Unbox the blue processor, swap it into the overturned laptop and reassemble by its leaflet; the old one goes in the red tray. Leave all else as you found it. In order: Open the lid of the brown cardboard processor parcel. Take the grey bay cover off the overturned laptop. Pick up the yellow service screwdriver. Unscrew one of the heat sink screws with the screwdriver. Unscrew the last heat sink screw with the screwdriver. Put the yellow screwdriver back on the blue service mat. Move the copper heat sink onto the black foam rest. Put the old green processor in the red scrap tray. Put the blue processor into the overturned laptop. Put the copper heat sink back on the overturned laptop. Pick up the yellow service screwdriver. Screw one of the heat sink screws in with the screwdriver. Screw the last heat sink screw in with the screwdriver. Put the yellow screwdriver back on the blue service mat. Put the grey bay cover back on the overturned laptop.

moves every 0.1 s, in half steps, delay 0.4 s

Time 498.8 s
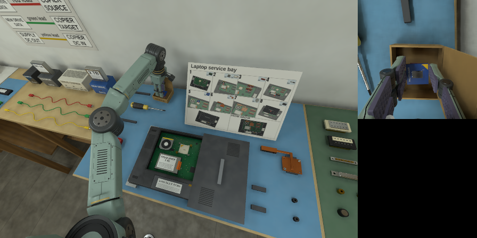C557 R458667409489599503539501592037e425616326

R500490500
R500484500
R501480497
R505468484
R512460466
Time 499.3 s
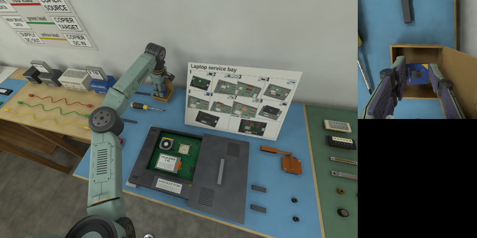C557 R458666409489599503539501592037e425616326

R520470436500498500500
R530492409500496500500
R534504397500496500500
R536504395497496499500
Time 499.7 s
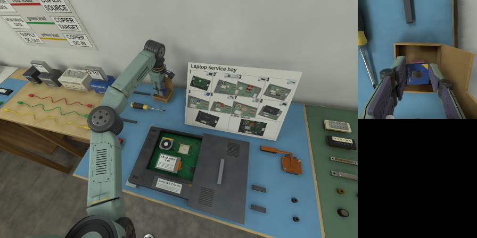C557 R459660406489599504539501592037e423612324

R536504395497496499500
R534504395497496499500
R534504395497496499500
R534504397496496499500
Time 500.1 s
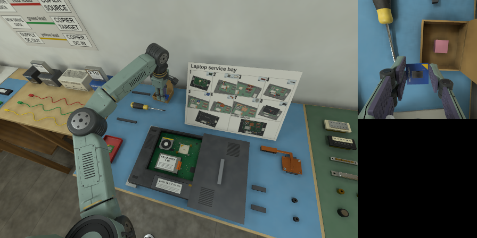C557 R465658387488599505537500593037e409608319

R537504394496496501500
R536504397498496501500
R536504397497496499500
R534504397497496499500
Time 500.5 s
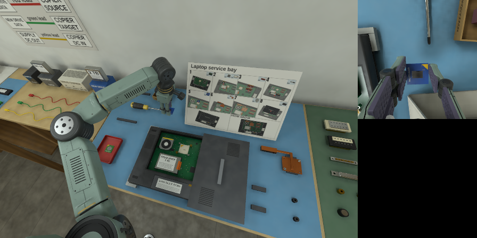C557 R472659365489599504535500594037e402605315

R535504399497496499500
R533504404497496499500
R526502423
R520502449498498501500
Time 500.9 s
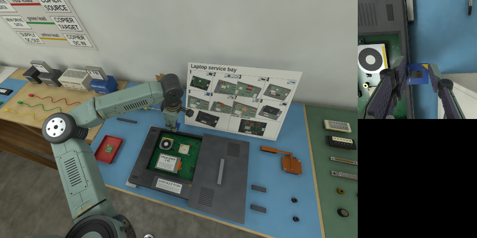C557 R480660342488599504532500595037e401602313

R512502475
hold
hold
R500498500
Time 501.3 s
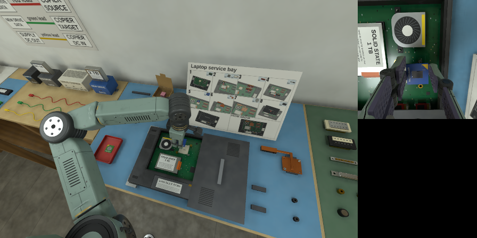C557 R485660324488599503530500595037e403599313

R500502500
R499516498
R499530498499502498500
R500528500
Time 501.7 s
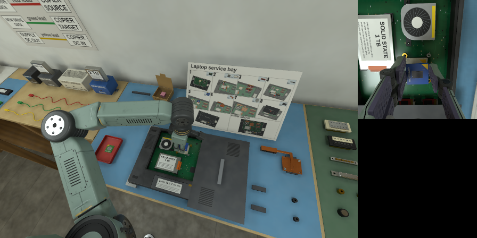C557 R487661322488599503530501596037e404599313

R500520500500502500500
R499514498
R500512500
hold
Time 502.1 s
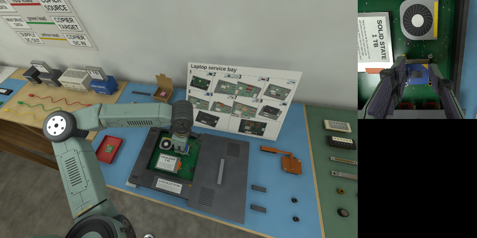C557 R486665322489599502530501595037e403602314

R500504500
hold
hold
R500502500500500500504
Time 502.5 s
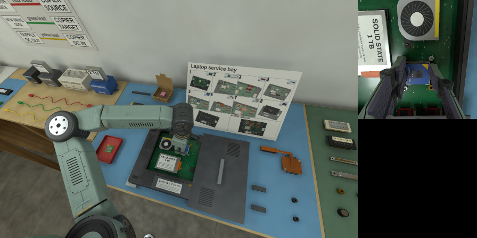C557 R486667322489599502531501595037e403603315

R500500500
hold
hold
hold
R500500500
